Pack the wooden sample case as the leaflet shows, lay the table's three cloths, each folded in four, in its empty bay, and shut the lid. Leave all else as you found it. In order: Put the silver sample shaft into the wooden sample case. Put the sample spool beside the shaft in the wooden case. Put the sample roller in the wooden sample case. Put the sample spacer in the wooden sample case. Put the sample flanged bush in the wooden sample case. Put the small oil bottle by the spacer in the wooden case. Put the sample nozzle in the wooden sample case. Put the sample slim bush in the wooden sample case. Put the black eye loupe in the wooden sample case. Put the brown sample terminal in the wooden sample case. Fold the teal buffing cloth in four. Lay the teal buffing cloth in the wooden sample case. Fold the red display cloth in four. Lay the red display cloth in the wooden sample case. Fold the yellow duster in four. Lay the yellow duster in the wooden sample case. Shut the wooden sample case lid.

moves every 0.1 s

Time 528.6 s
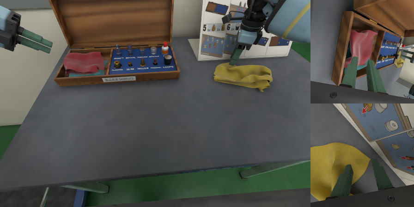C553 R583585368500600500542500591038e600536293 L408564359570567523568427505018e383546273 E496553

R500500501500502500500
R499499500501504500500
R498499500501506501500
R498498499502509502503
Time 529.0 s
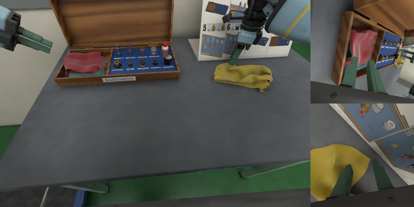C553 R582585368500600501547499588038e600536293 L408564359570567523568427505018e383546273 E496553

R496499499502512503500
R496498499503514503500
R496498499503515503500
R495497499503516503500
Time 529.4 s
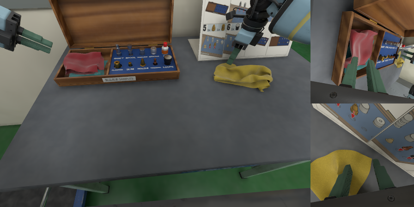C553 R581584367497600505562499579041e604536291 L408564359570567523568427505018e383546273 E496553

R495498499503516504500
R495498500504516504503e510496494
R496498499503516503500e509496494
R496497499503516503500
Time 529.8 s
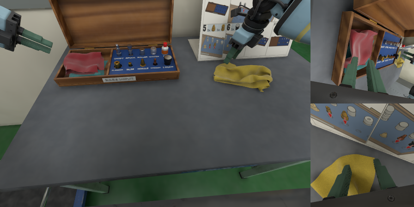C553 R579583367493599511581499559044e608535289 L408564359570567523568427505018e383546273 E496553

R496500500503516503500
R497501501502516502500
R498504501501515501500
R498506501501514500500
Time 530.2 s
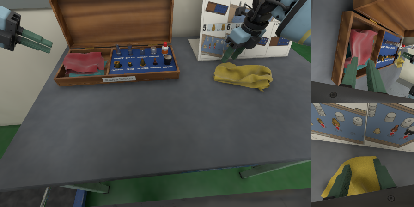C553 R577583367493599516592500539044e610535288 L408564359570567523568427505018e383546273 E496553

R499510501500512500500
R499511501500508500500
R499512501500504500500
R499511500
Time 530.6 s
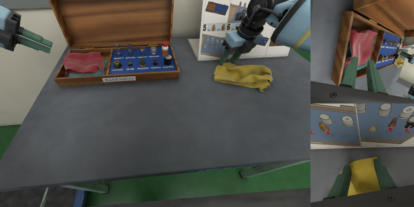C553 R577588368495598517596500526044e609537288 L408564359570567523568427505018e383546273 E496553

R500507500
hold
R500503500
hold
R500503500500500499490
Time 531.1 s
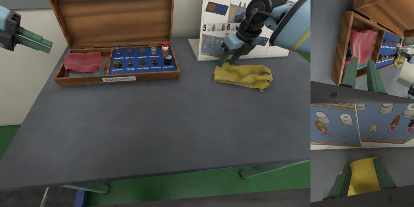C553 R577589368495598517597500526044e609538288 L408564359570567523568427505018e383546273 E496553

R500503500500500499490
R501503500500500500490
R501503500500500500490
hold
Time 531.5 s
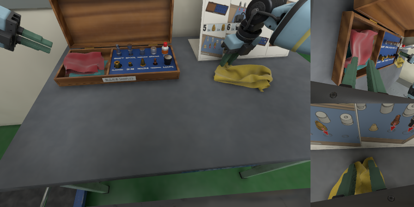C553 R577589368495598517597500526024e610538288 L408564359570567523568427505018e383546273 E496553

R501503500500500499497
hold
hold
R501503500499499500490
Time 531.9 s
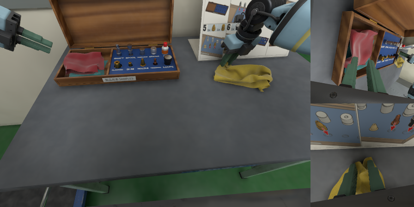C553 R577589368496598517597500526021e610538288 L408564359570567523568427505018e383546273 E496553

R501503500499499500490
R501503500500500500494
R501503500500500499494
hold
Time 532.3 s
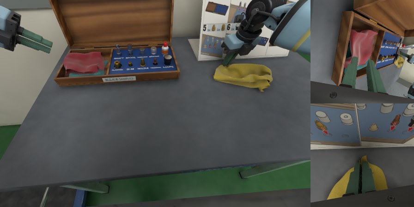C553 R577589368495598517597500526003e610538288 L408564359570567523568427505018e383546273 E496553

hold
R501503500500500500500
hold
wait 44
R500499499 L501499499
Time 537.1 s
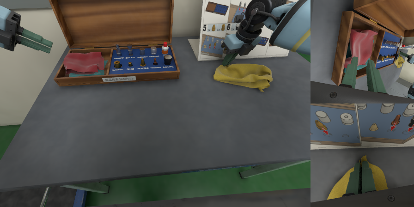C553 R577589368495598517597500526003e610538288 L408564359570567523568427505018e383546273 E496553

R500494497 L503498497502502501500
R499487496 L504497495504504502500
R498480494 L506496492505506503503
R497473491 L508494490507507504500
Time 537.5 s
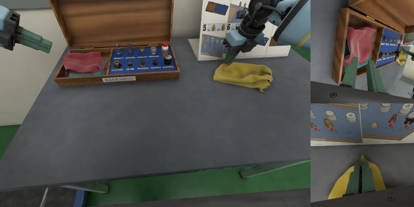C553 R576584366496598517596500526003e611536287 L410563357570568522570429498019e381547271 E496553

R497469489 L510493488508508505504e489499489
R496466488 L510492487508509505500e490497490
R495466488 L510492486509510505500
R493466487 L511492487509511505500
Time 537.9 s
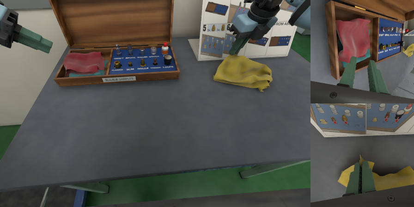C553 R574570361496598517596500526003e613530285 L414560351567571522574436480023e377547266 E496553

R491467487500501500500 L511492487509510505503
R490467486501502500500 L511492486509510505500
R489468485501502500500 L510492486509510505500
R488468485501502500500e499482496 L511492487509510506500
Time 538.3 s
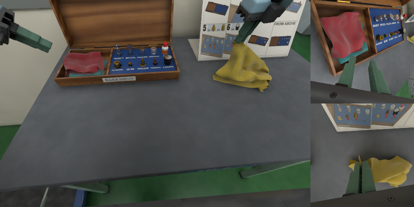C553 R570556354496598518597499524003e613524284 L419557345565573522574446461026e374547263 E496553

R487468486501502500500 L512493487508510506504
R487468486501502500500 L512494487508510505500
R487469486501502500500 L513495488509510503500
R486469485501502500500 L515495489509510500500
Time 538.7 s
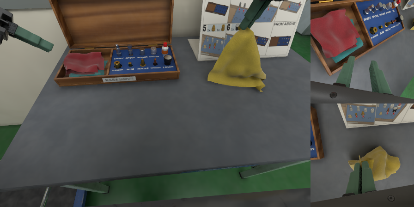C553 R565543348497598520598499521003e612517282 L424554340563575523571458444030e372547261 E496553

R486468485501502500500 L517495489509510497500
R487468486501503500500 L518496489509510496500
R487469486501503500500 L518498490509511496500
R485470486501502500500 L519497490509511495500
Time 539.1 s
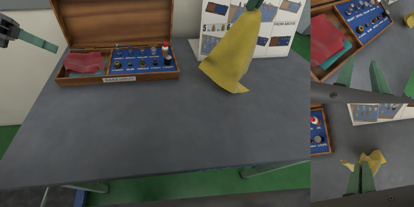C553 R559529342498597522598498518003e608510282 L432552335569569522559464428030e371550259 E496553

R484471485501502500500 L519498490509510495500
R481474486501502500500 L519497490509510495500
R479477486 L518498489510510495500
R476481486500501500500 L519498489509510495500
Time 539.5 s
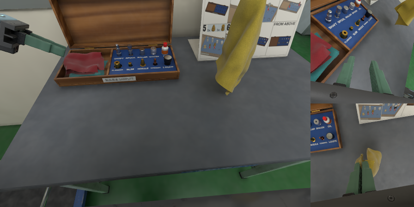C553 R551518336498597524599498515003e603504282 L440551331577560520545471415030e370553257 E496553

R473484486e483484500 L519498490509510496500
R470487487 L519498490509511496500
R468489487 L518498489509511495500
R466492488 L519498489509510495500
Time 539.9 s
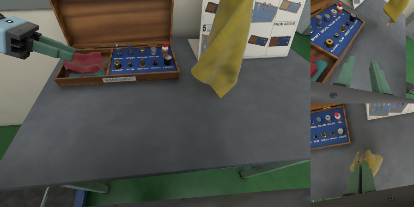C553 R539512330499597524599498514003e595498283 L448551326583553515529481406030e371557257 E496553

R466492487 L519498489509510495500
R467492487 L518498489509510496500
R468492488 L517498490509509496500
R472494490 L515498491508508496500
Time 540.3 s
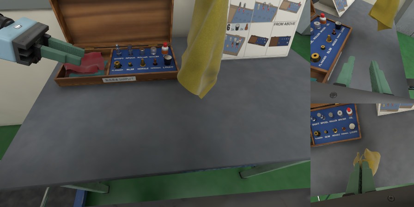C553 R524508325499597524599498514003e584494284 L456550322588546509514492401030e373561258 E496553

R478495492 L512499493506507497500
R485496494 L509499495504505498500
R490497496 L506500496502503499500
R495499498 L503500498501502499500
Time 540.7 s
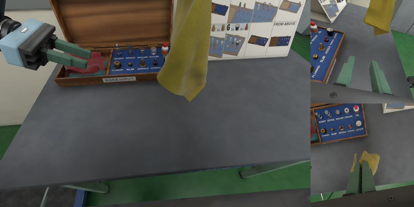C553 R517507322499597524599498514003e579492284 L460550319590543505506499400030e374563259 E496553

hold
hold
hold
hold
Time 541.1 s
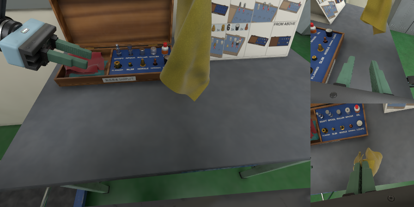C553 R517506322499597524599498514003e578492284 L460550319591542505505499400030e374563259 E496553

hold
hold
hold
hold
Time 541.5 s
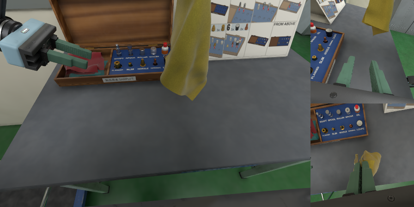C553 R517507322499597524599498514003e578492284 L460550319591542505506499400030e375563259 E496553

hold
hold
hold
hold
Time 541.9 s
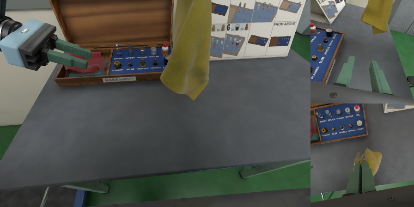C553 R517507322499597524599498514003e578492284 L460550319591542505506499400030e374563259 E496553

hold
hold
hold
hold
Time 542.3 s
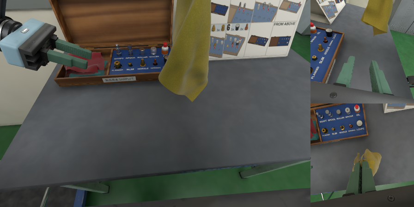C553 R517507322499597524599498514003e578492284 L460550319591542505506499400030e374563259 E496553

hold
hold
hold
hold
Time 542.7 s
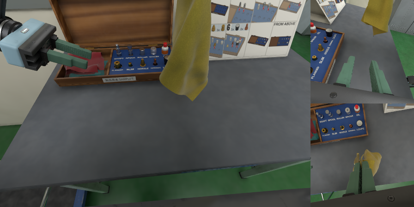C553 R517507322499597524599498514003e578492284 L460550319591542505506499400030e374563259 E496553

hold
hold
hold
hold
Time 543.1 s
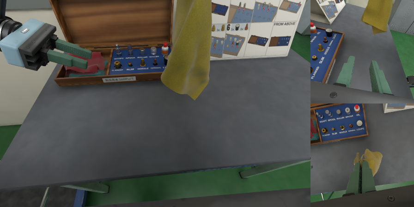C553 R517507322499597524599498514003e578492284 L460550319591542505506499400030e374563259 E496553

hold
hold
hold
hold
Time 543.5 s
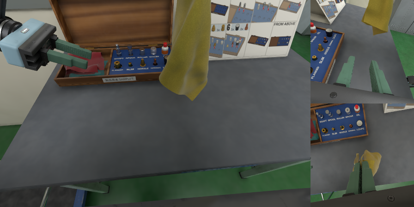C553 R517507322499597524599498514003e578492284 L460550319591542505506499400030e374563259 E496553

hold
hold
hold
hold
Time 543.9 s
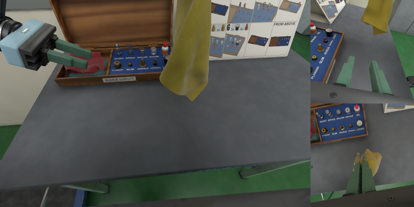C553 R517507322499597524599498514003e578492284 L460550319591542505506499400030e374563259 E496553

hold
hold
hold
hold
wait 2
